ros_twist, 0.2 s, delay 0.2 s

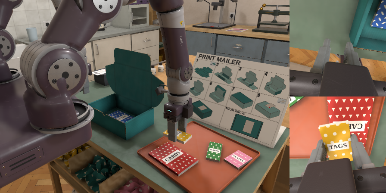R 418 -248 89, 1 -1 -100, -100 -3 -1, 49. L 386 244 130, 1 -1 -100, -1 -100 1, 30. Base. Camera -140 -610 524, 67 61 -41, 67 -74 -2

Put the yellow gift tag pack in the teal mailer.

right_twist: {linear: {x: 0.019, y: 0.238, z: 0.038}, angular: {x: 0.01, y: 0.00, z: -0.03}}
right_gripper: {position: 0.043}
left_twist: {linear: {x: 0.000, y: 0.002, z: 0.000}, angular: {x: 0.00, y: 0.00, z: 0.00}}
left_gripper: {position: 0.030}
cmd_vel: {linear: {x: 0.000, y: 0.000}, angular: {z: 0.00}}
